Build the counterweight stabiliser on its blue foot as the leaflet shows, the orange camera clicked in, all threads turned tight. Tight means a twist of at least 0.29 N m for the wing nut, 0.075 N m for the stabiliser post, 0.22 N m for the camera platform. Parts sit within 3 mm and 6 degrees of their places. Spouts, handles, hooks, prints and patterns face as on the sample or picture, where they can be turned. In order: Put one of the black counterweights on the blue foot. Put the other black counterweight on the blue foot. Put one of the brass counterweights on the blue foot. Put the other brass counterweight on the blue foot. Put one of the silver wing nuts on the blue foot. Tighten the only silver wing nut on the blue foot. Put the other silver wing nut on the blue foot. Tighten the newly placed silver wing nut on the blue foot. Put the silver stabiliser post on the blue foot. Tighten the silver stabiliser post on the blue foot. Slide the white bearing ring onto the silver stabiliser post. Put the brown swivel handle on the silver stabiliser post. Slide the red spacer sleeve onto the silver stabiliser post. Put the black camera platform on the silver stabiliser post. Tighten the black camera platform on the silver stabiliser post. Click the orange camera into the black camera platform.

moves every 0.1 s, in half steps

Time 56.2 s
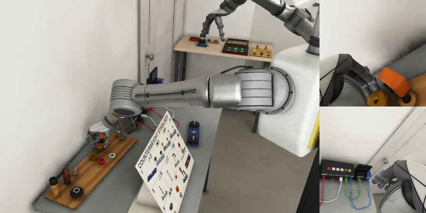C528 R564592610500600500441500581104t509490633i525612635m507613635r489613631e661570600 L433707544499600501598501479031t514476634i526429635m507429636r489453560e475606466

L545418530500510500500t501481495e490442510
L562412537498514499500t501481495i498510497e492444514
L574420538498514499500t501481495e497452515
L582432540498514499500t501481495m500510496e502458524
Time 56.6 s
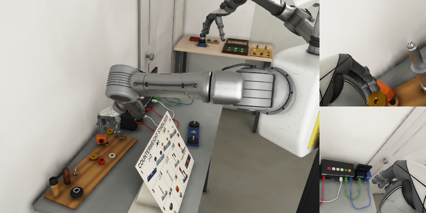C528 R564592610500600500441500581104t509490633i525612635m507613635r489613631e661570600 L446691552499600501595501470030t514476634i526429635m507429636r489453560e472594466

L589440537500514500500t501481495e505468528
L595450536500514500500t501481496m500509497e509472529
L599458534498512499500t501481496
L603466535498512499500t501481496
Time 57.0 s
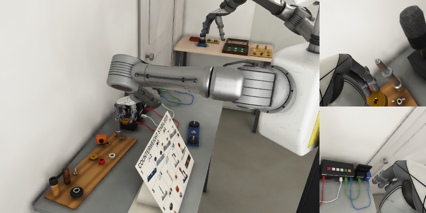C528 R564592610500600500441500580104t509490633i525612635m507613635r489613631e661570600 L465681560499600500592501461031t514476634i526429635m507429636r489453560e474587471

L606474534498512499500t501481496e519496546
L605478536500512500500t501481496e522492548
L606486534500512500500t500481496e525500550
L606490534500512500500t500480496e531506557
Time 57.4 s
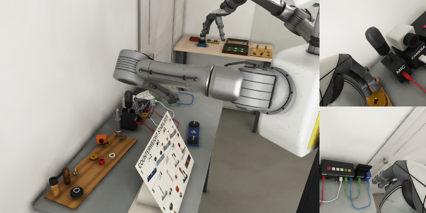C528 R564592610500600500441500581104t509490633i525612635m507613635r489613631e661570600 L487678568499600501588501453031t514476634i526430635m507429636r489453560e478586480

L606496534498512499500t500480496e533512553
L606502534500512497500t500480495e538516560
L603510535501512498500t500481495e543520560
L602514537500512500500t500481495e549524562
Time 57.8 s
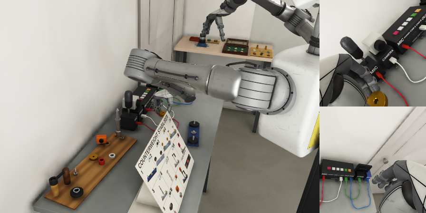C528 R564592610500600500441500581104t509490633i525612635m507613635r489613631e661571600 L509679576499600501584501446031t514476634i526429635m507429636r489453560e485589492

L602516539500512500500t500481495e553524560
L600524540500512500500t500481495e560532563
L597528543500512500500t500481496e564536558
L593532545501512498500t500481496e568538556
